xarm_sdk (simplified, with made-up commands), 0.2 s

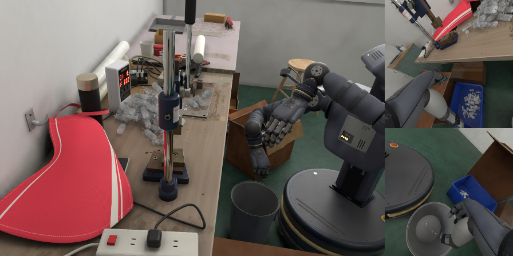R 345 -248 433, -19 -16 -97, 25 95 -21, 26, tips 15 18 124, 15 75 125, 6 43 74, -10 40 66, -22 39 59. L 546 -70 806, 0 0 -100, -100 0 0, 96, tips 15 12 123, 21 -106 124, 4 -106 125, -13 -107 122, -28 -104 102. Camera 1268 412 1328, -52 -67 -53, -81 59 5
right.set_servo_cartesian([345.1, -248.4, 432.7, -167.9, -8.1, 163.4])
right.set_gripper_position(230)
right.move_thumb(15.0, 18.2, 124.2)
right.move_index(14.9, 75.2, 125.3)
right.move_middle(5.8, 43.1, 73.9)
right.move_ring(-10.0, 40.1, 66.2)
right.move_little(-21.6, 38.8, 59.3)
left.set_servo_cartesian([545.8, -70.2, 805.7, 180.0, 0.0, -89.9])
left.set_gripper_position(850)
left.move_thumb(15.1, 12.0, 123.1)
left.move_index(21.1, -105.7, 124.2)
left.move_middle(4.0, -106.2, 125.3)
left.move_ring(-12.5, -106.9, 121.6)
left.move_little(-28.1, -104.4, 102.2)

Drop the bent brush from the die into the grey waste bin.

finish()
